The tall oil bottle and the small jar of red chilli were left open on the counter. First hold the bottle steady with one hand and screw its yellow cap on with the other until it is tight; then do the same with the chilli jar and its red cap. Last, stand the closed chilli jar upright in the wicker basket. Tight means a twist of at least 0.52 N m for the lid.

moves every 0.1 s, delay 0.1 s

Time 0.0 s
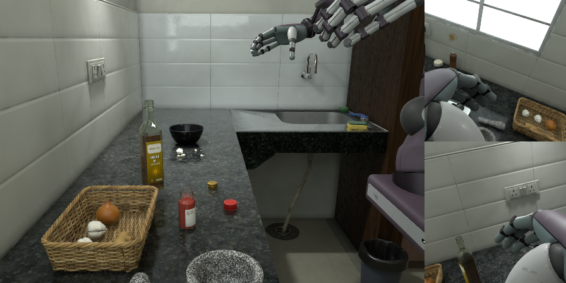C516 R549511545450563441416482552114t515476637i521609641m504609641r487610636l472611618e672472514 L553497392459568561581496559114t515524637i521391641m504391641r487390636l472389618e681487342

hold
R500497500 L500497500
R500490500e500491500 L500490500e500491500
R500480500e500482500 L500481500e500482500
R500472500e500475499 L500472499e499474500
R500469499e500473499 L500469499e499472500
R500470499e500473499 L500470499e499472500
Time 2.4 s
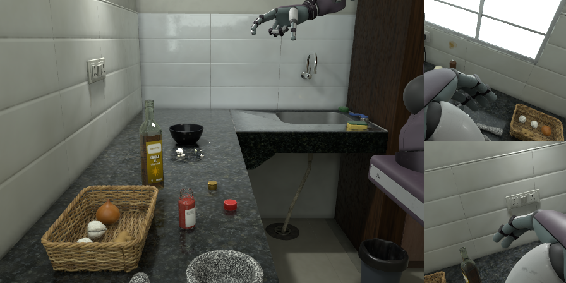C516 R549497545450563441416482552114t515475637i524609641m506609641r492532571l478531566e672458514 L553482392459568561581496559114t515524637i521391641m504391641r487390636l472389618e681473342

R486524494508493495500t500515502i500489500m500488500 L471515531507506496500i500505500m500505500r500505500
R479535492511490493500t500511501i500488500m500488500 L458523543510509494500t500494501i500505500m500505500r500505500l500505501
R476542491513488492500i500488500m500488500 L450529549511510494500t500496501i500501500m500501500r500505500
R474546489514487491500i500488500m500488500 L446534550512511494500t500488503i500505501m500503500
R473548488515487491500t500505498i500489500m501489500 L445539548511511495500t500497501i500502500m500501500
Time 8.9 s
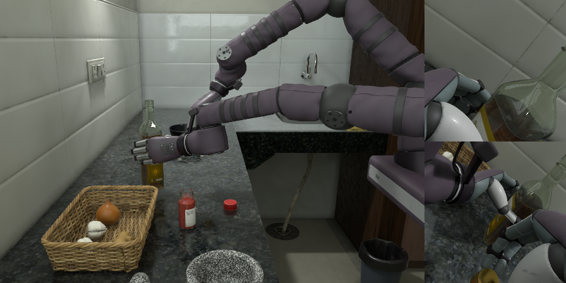C516 R496575528508599493404506472024t515519639i525558641m506559641r491537558l477536552e592473520 L453583521457533584589500546055t516492640i521422641m504421640r487421636l472424621e569535436

R480437497500498498500 L509490497l500502499
R478439493501498499500 L517490495
R475441490502499500500t503530491i496485494 L524491493
R470446486503500502500 L526493492
R465453484503501503500 L524495492
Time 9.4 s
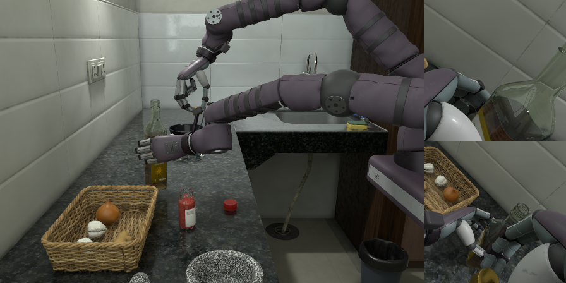C516 R487550527510599494405508469024t515519639i524558641m507559641r491537558l477536552e591473516 L457582521457533584589500546055t514493640i521423640m504422640r487422635l472426620e569526436

R461467481503502505500t503531491m499484492 L517499495
R460479482503503506500 L510502496
R463490483504503506500
R468498485503503506500
R477505489503502505500
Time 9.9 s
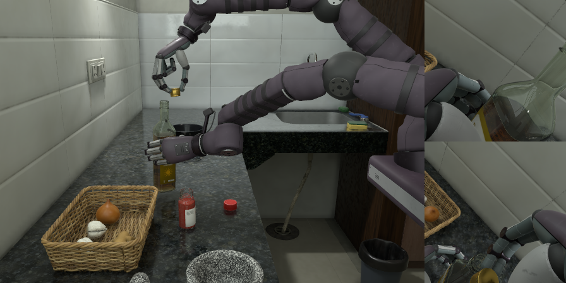C516 R470536521504600498404504472024t515519639i524558641m507559641r491537558l477536552e582479509 L463582519457532584589500546055t514493640i521423640m504422640r487422635l472426620e570519434

R487510493
R494508496
hold
R501501498500500501500
hold
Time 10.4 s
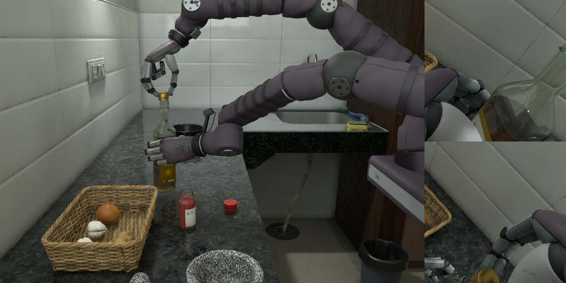C516 R463539518500600500403500474024t515519639i524558641m507559641r491537558l477536552e577482507 L463582519457532584589500546055t515493640i521423640m504422640r487422635l472426620e570519434

L502499499
hold
R500499499 L501500499500500499500
R499499500 L500500500499500498500t504464492i499521495r501505500l499501501
R499499500 L499500501498500497500
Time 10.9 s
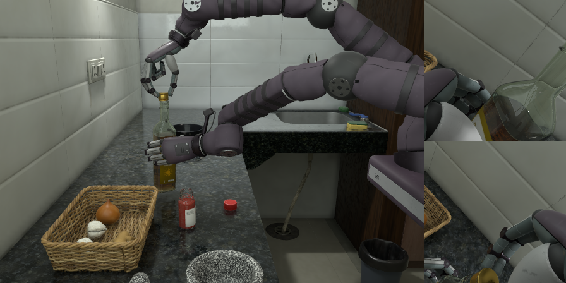C516 R463540518500600500403500474024t515519639i524558641m507559641r491537558l477536552e578482507 L463582519457533584589500546055t515492640i521423640m504422640r487422635l472426620e570519434

R499499501 L499500502497500497500
R499498501 L500500502
Lr500506499l501500500
hold
hold
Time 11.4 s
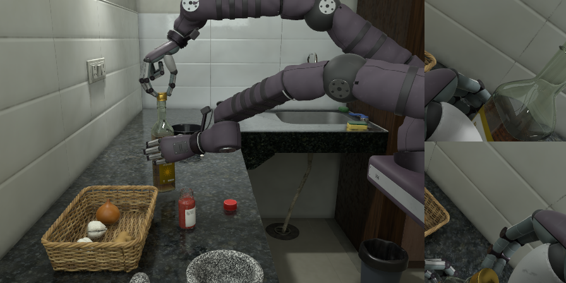C516 R462539519500600500403500474024t515519639i524558641m507559641r491537558l477536552e576484507 L462583520457536583589500546055t516492640i521423640m504422641r488422636l472426621e570520435

hold
hold
hold
R501501499
R500502499500499500500
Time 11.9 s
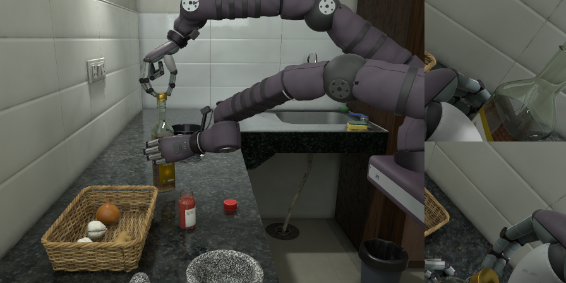C516 R462539519500600500403500474024t515519639i524558641m507559641r491537558l477536552e576484507 L462583520457536583589500546055t516492640i521422640m504422641r488422636l472426621e570520435

R499503498500492500500
R500502498500485500500
R502502498500480500500
R503501498500479500500 Lt501465492
R503501498500481500500
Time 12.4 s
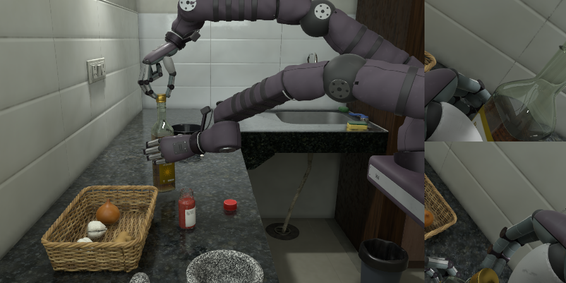C516 R462541519500600501408500461024t515519639i524558641m507559641r491537558l477536552e574488509 L462583520457536583589500546055t516492640i521422640m504422641r488422636l472426621e570520435

R502501499500484500500t504531491m499483492
R502503500500489500500
R502505499
R503506498
R503505498
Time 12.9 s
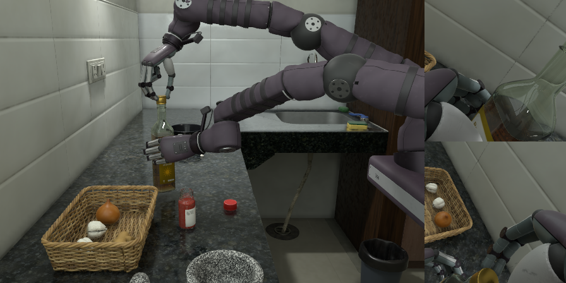C516 R462542519500600501418500443024t516519639i524558641m507558641r491537558l477536552e569496510 L462583520457536583589499546055t516492640i521423640m504422641r488422636l472426621e570520435

hold
R502501499
hold
hold
hold
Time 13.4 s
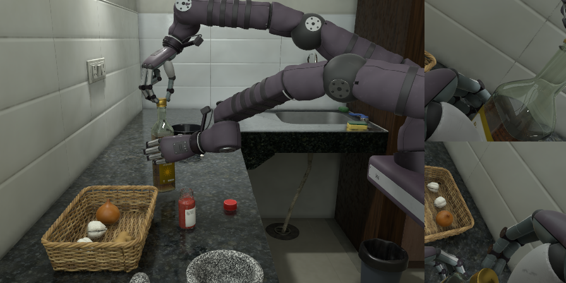C516 R462544519500600501418500442024t516519639i523558641m507558641r491537558l477536552e569496511 L462583520457536583589499546055t516492640i521422640m504422641r488422636l472426621e570520435

hold
hold
R503499497
Rt502530491m499484492
hold
hold
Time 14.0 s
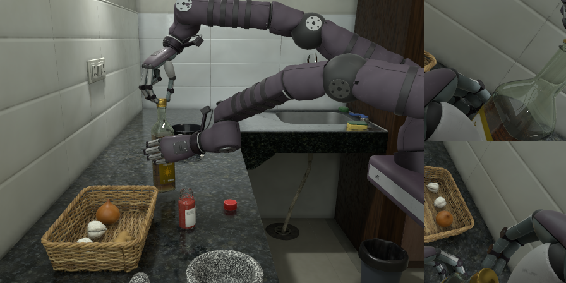C516 R462544519500600500418500442024t516519639i523558641m507558641r491537558l477536552e570495511 L462583520457536583589499546055t516492640i521423640m504422641r488422636l472426621e570520435

Rt502531491
hold
hold
R502499498500515500500
R501499499500530500500e517467487
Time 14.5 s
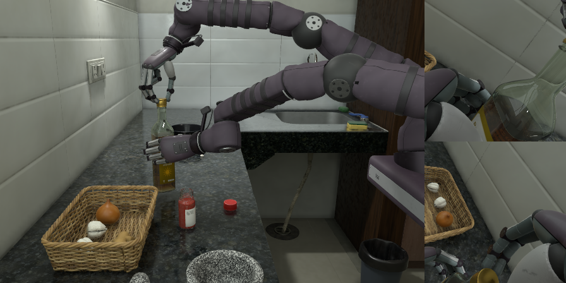C516 R462544518500600500418500442024t516519639i523558641m507558641r491537558l477536552e570495511 L462583520457536583589499546055t516492640i521423640m504422641r488422636l472426621e570520435

R502499499500543500500
R502500500501552500500
R502501501501558500500
R502500502501561500500
R502500502501562500500
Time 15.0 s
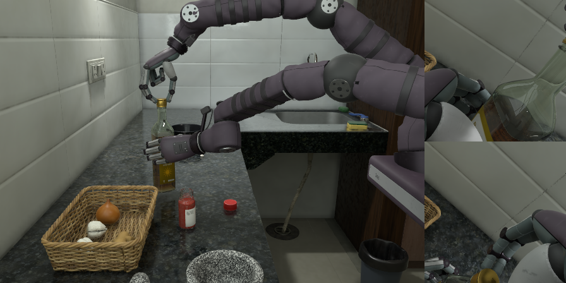C516 R462544519501600500400501497024t514519639i523557641m507559640r491537558l477536552e577481500 L462583520458536583589499546055t516492640i521423640m504422641r488422636l472426621e570520435

R502499502501563500500
R503499501502563500500t505532491m499483492
R503499500502563500500
R504499499502556500500
R503499499502537500500
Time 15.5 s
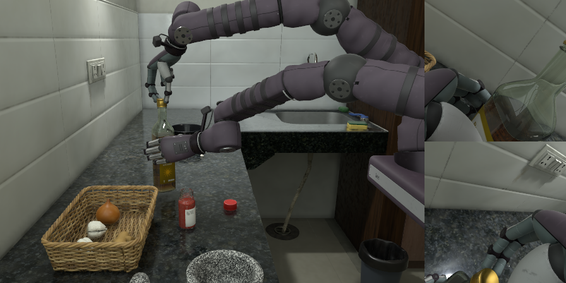C516 R462544520501600499435501576024t516519640i523558641m507558640r491537558l477536552e571489478 L463583520458536583589499546055t516492640i521423640m504422641r488422636l472426621e570520435

R504499499
hold
R503499499500502499500
hold
hold
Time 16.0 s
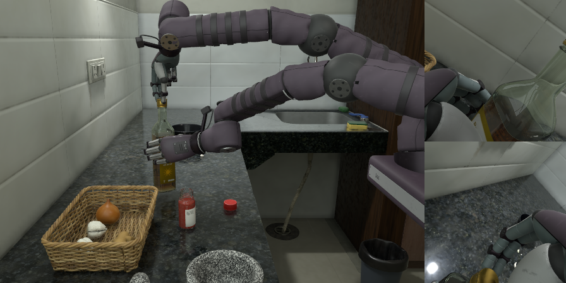C516 R463544520500600501463500593024t516519640i523558641m507558640r491537558l477536552e565499477 L463583520458536583589499546055t516492640i521423640m504422641r488422636l472426621e570520435

R502499498t502531491
Lt500465492i499521496l501501500
Rt502527493i498487495m499486494
R502499499t501512498i499494498m500494498
Rt500499500i500501500m500501500
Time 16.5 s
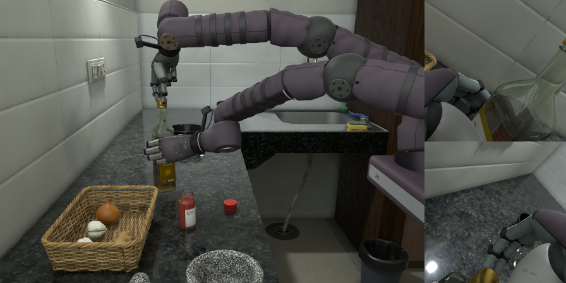C516 R463544520501600500463500593024t516519639i524558641m506558640r491537558l477536552e565500477 L463583520458536583589499546055t515492640i521423641m504422641r488422636l473426621e570520435

R502499499500499500500t500497500i499503500m500503500
Rt500496500i499504500m500505500
Rt500492500i500511500m500511500r500498504l500498504
R502499499500498501500t499496500m500509500r500496508l501496506
R501499498500485501500t499500500i500506500m500505500r500496508l501497507
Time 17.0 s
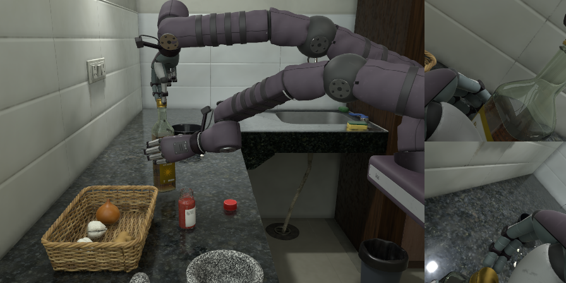C516 R463544520501600500463500593037t516513640i523565641m506565641r491536559l477535553e565500477 L463583520457536583589499546055t515492640i521422641m504422641r488422636l473426621e570520435

R501499498500468500500i500501500r500499507l500499506
R501499497500453500500t500502500i500499500r500500504l500499504
R502500497500444500500r500500503
R502501497500440501500
R502501497499438501500l500500501
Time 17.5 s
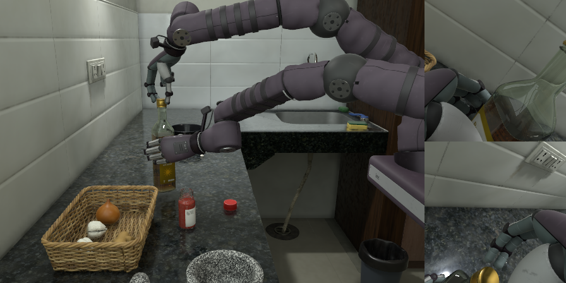C516 R463545520502600500426501567042t515513640i524570641m506570641r491533569l478532562e572486479 L463583520457536583589499546055t515492640i521422641m504422641r488422636l473426621e570520435

R502499497499437501500
R502497498499437502500
R502495499499439502500
R502495500499442502500
R502496501499450502500
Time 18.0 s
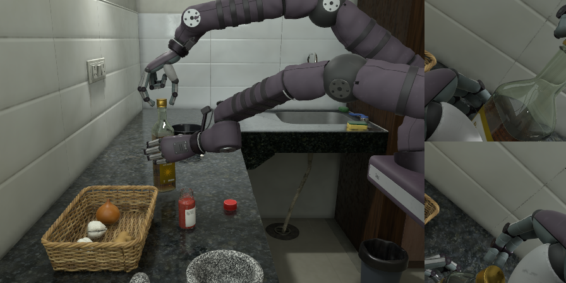C516 R463546518501600502401502484042t515513640i524570641m506570641r491532570l478532563e577482504 L463583520457536583589499546055t515492640i521422641m504422641r488422636l473426621e570520435

R503498502498468501500
R503499502498484501500
hold
hold
R502500499
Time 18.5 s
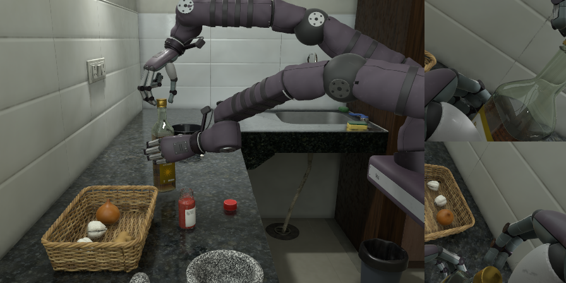C516 R463545519499600501418500443042t515513640i524570641m506570641r491532570l478532563e572493512 L463583520457536583589499546055t515492640i521422641m504422641r488422636l473426621e570520435

Rt500503500i500496500m500496500
R501500499t500512500i500487500m500488500 Ll499501500
R501500499i500487500m500488500
R501501499t500510500i500493500m500494500
R501501500500501500500t501509498i499495497m500496497r500500499l500500499
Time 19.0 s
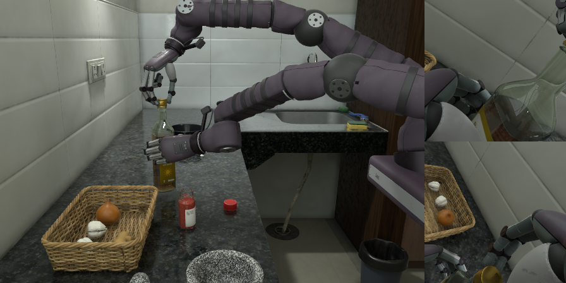C516 R463545519499600500418499442027t515520640i524561642m506562642r491532570l478532563e571494512 L463583520457536583589499546055t515492640i521423641m504422641r488422636l472426621e570520435

R501501500500507500500t502523493i498489494m499489494r500500496l500500497
R501500499500515500500t503535487i497483492m499483491
R502500498501528500500r500500496l500500497e514471484
R502500498501542500500t503535488i496482493m500481492r500501496l500501497
R502500499501552500500l500501497
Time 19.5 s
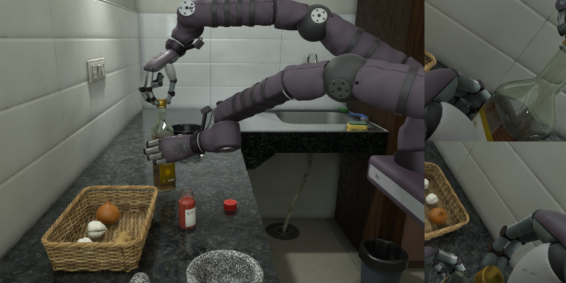C516 R463546519500600500411500455023t516523639i524559640m506562640r491532566l478532560e574489511 L462583520457536583589499546055t515492640i521422641m504422641r488422636l472426621e570520435

R502500500501556500500m499481492r500501497l500501497
R501500500501557500500r500501497l500501497
R501500500501557500500
R501500500501558500500t503534488r500501497l500501497
R501499500502558500500 Lr500506498l501500500
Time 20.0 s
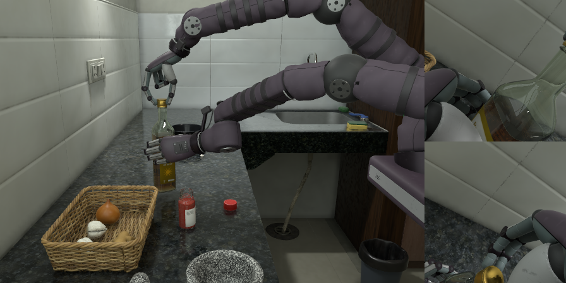C516 R463546519501600500405501530023t515522639i524559640m506562640r491534560l478533555e577480490 L463583520458536583589499546055t515492640i521423641m504422641r488422636l472426621e570520435

R501499499502558500500
R501499498502556500500m500482492r500502499l499501499
R501499498502543500500
R502499498502525500500t503533489i497483494l499501500
R503499499
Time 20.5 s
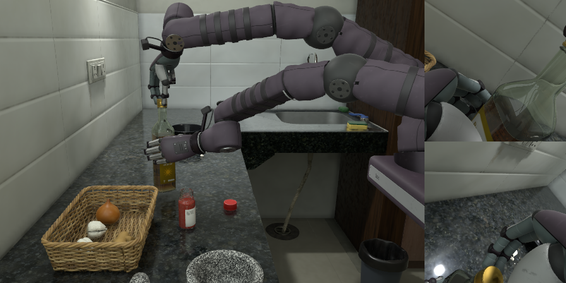C516 R462546519501600500455500589023t515522639i524559640m507562640r491536557l477535552e567496476 L463583520458536583589499546055t515492640i521423641m504422641r487422636l473426621e570520435

hold
Rt502532489m499483492
Rt502531490i497484494m499483493
Rt501521494i498489496m499489495
Rt500505499i500497499m500497499
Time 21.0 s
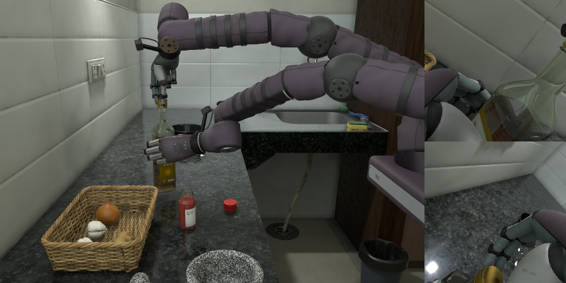C516 R463546519501600501463499593024t515522639i524560641m507562640r491537557l477535552e565500476 L463583520458536583589499546055t515492640i521423641m504422641r487422636l473426621e570520435

Rt500499500i500501500m500501500
Rt500497500i500504500m501503500
Rt500494500i499507500m500506500r500499501l500499501
Rt500491500i499510500m500510500r500498506l501498505
R501499498500494500500t500495500i500507500m500505500r500496508l501497507
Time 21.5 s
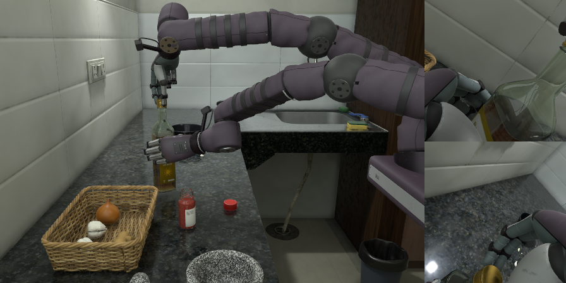C516 R463546519501600501463500593032t515518640i524564641m507566641r491536558l477535552e565500476 L463583520458536583589499546055t515492640i521423641m504422641r487422636l473426621e570520435

R501499498500477500500i500502500m500501500r500497508l501498507
R502499499499459500500t500501500r500498506l500499505
R503498499499446500500
R503499499499441500500r500500502 Lt501465492l499501500
R502499498500438501500
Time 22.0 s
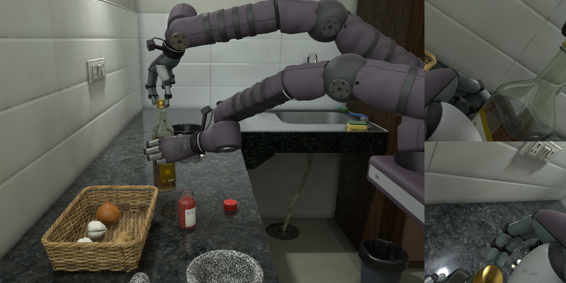C516 R463546519502600500432501573042t515513640i524570641m507571641r491532569l478532562e571488477 L463583520458536583589499546055t515492640i521423641m504422641r487422636l473426621e570520435

R502499499499438501500r500500501
R501497499499437502500
R501495500499438502500
R501493500498442503500l500500501
R501494500498446502500
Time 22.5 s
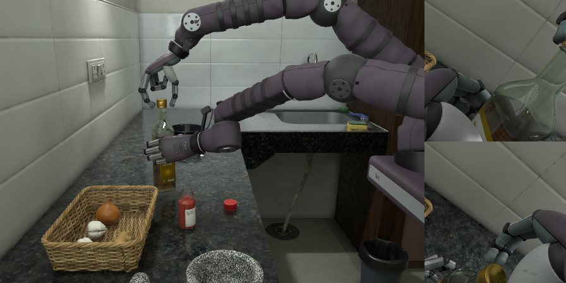C516 R463547519502600502400502493042t515513640i524570641m507571641r491532570l478532562e577481502 L463583520458536583589499546055t515492640i521423641m504422641r487422635l472426621e570520435

R502496502498459502500
R502498502498475501500
hold
hold
Lr501505499l501500500
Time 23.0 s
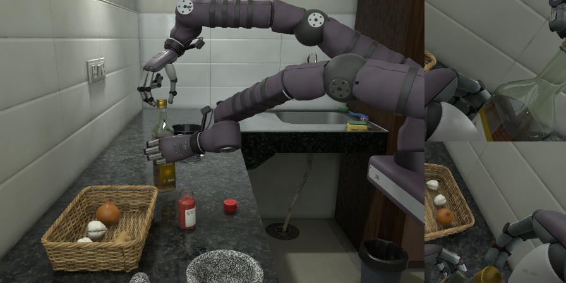C516 R463546519499600501418500443042t515513640i524570641m507571641r491532570l478532563e571494512 L463583520458536583589499546055t515492640i521423641m504422641r487422635l472426621e570520435

R502499500
Rt500507500i500492500m500492500
Rt500512500i500487500m500488500
Rt500511500i500488500m500487500
R501499499t500501500i500498499m500499499
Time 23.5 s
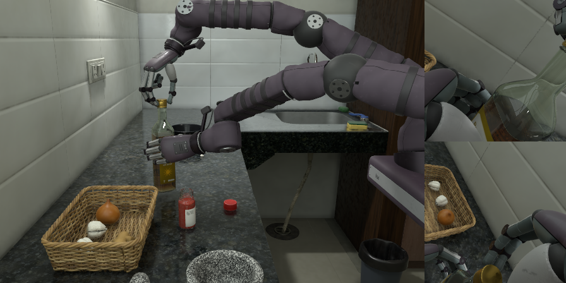C516 R463546519500600500418500442029t515520640i524563641m507564641r491532570l478532563e571494512 L463583520458536583589499546055t515492640i521423641m504422641r488422635l472426621e570520435

Rt501513497i498493497m499494496r500500498l500500498
Rt502527492i497487494m499488493r500500496l500500497
R502499499500502500500t503535488i497482493m499483492l500500497
R502498499500509500500i497482492r500501496l500501497
R501498499501519500500t502534488i497480492m499481492r500501496l500501497
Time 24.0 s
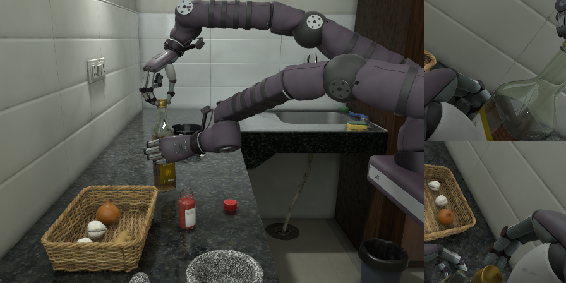C516 R463546519500600500418500443024t516522639i523561641m506562640r491532566l478532560e571495512 L462583520458536583589499546055t515492640i521423641m504422641r488422636l472426621e570520435

R501499498501536500500l500501497e517465479
R502499498501550500500t502531490i497483494m500482493r500501497l500501497
R502500499501559500500t502524493i498487496m500486495r500501497l500501497
R502500500501562501500t503529490i498485494m500484493r500501497l500501497
R501499501501563501500t502529491r500501497l500501497
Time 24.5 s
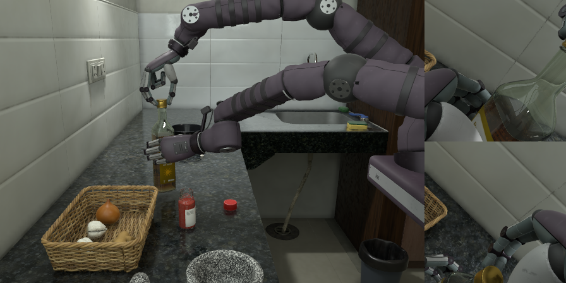C516 R463546519501600500400501491024t515522640i524560641m506562641r491534561l478534555e577482503 L463583520458536583589499546055t515492640i521423641m504422641r488422636l472426621e570520435

R501499500502563501500t503530490i497484494m499483493r500502498
R501498500502558501500t506532489i496484494m499482492l499501499
R501498499502551500500
R502498499502543500500t512531490i496486495
R502498499502536499500t515530491i497487495m498481492
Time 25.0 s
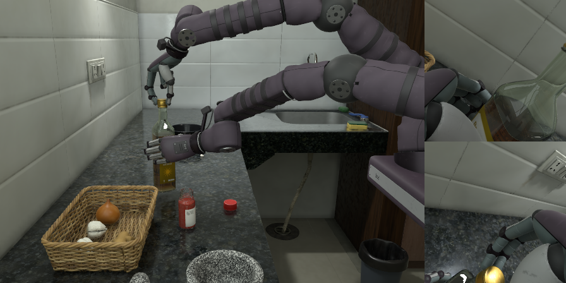C516 R463546519500600499427501569022t506523639i525557640m508563641r491536558l477535552e573486478 L463582521458536583589499545055t515492640i521423641m504422641r488421636l472426621e570520436

R502498499501529499500t518529491i497489495
R502498499501523499500t520527492i497490496m497482492 L500500496
R503498499500515500500t520526492i497491496m498483492
Rt521525493m498483493
Rt521524493 Lt503465492m501513496r499505499l500502500
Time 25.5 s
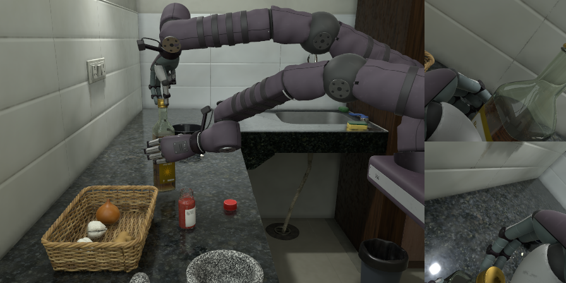C516 R462546519500600500460500591022t505523639i525556640m507563641r491536558l477535552e566498476 L463582521459536584589499545055t514492640i521423641m504422641r488421636l472425621e570520435

Rt506524492i497491496m499480491
Rt491512496m500487494
Rt490507499i499493498m500487495
R502491498t490502501i500494499m499490497
R502475498t491500501i500495499m499491497 Lt504463492i498519496m499511498r500505500l500500499
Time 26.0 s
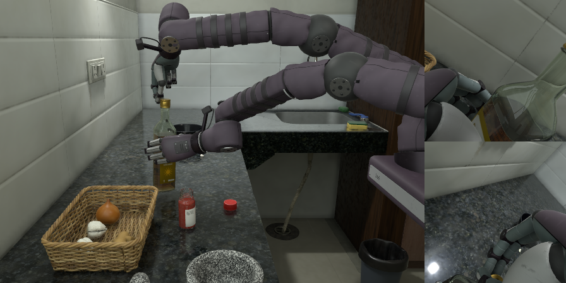C516 R462546520500600500463500593000t526542634i522551638m507556640r491536558l477535552e565499476 L463582520458536583589499546055t514493640i521424641m505423640r487422635l472426621e570520435

R502469498t490499501i500496500m499492497 L498501499500500499500
R503474498t491497502i500497500m500494498
Rt494489503i501505501m501506502r500496512l501496511 L501501499m500513497l500501500
hold
Rr500497508l501498507
